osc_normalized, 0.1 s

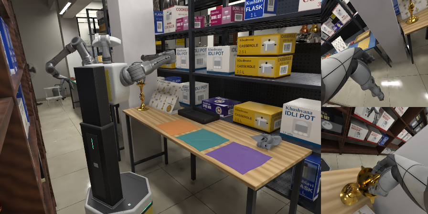R 572 127 279, 0 1 -100, -33 94 1, 37, tips 14 24 134, 26 77 135, 7 77 135, -11 43 71. L 100 651 270, 0 0 -100, -100 0 0, 104, tips 9 10 133, 25 -112 135, 7 -113 135, -11 -113 131. Base. Camera -986 -1153 597, 79 54 -28, 55 -83 -6

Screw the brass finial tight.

[-0.001, -0.002, 0.002, -0.009, -0.001, 0.194, 0.28, 0.000, 0.000, 0.000, 0.000, 0.000, 0.000, 0.000, 0.000, 0.000, 0.000, 0.000, 0.000, 0.000, 0.000, 0.000, 0.000, 0.000, 0.000, -1.00, 0.000, 0.000, 0.000, 0.000, 0.000, 0.000, 0.000, 0.000, 0.000, 0.000, 0.000, 0.000, 0.000, 0.000, 0.000]
